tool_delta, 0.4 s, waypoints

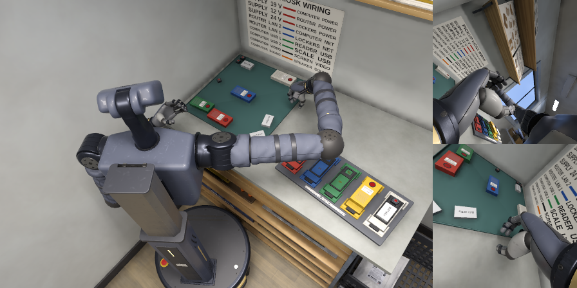R 203 1060 955, -1 100 -1, -50 0 86, 30, tips 15 24 125, 23 69 125, 6 69 125, -10 40 66, -21 39 60. L -284 873 791, 72 -38 -59, -48 34 -81, 52, tips 15 -14 124, 21 -80 125, 4 -80 125, -12 -81 122, -27 -83 109. Base. Camera 1154, -12 80 58, 99 15 0

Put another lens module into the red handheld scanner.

R532639500499499509499t500500500i500500500m500500500r500500500l500500500 L500500500t500501500i500500500m500500500r500500500l499499501 B500500500
